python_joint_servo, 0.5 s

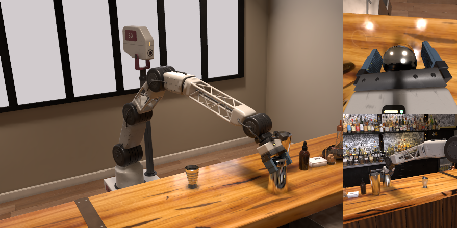R joints -15 26 13 68 -1 35 1, 1108 292 109, 59 15 -79, 25 -97 0, 94. Camera 2120 -664 719, -87 41 -27, 44 90 -5
arm.servo_j([-0.264, 0.457, 0.232, 1.183, -0.012, 0.612, 0.016])
arm.gripper.move(0.094)

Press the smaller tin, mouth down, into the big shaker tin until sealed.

arm.gripper.move(0.057)
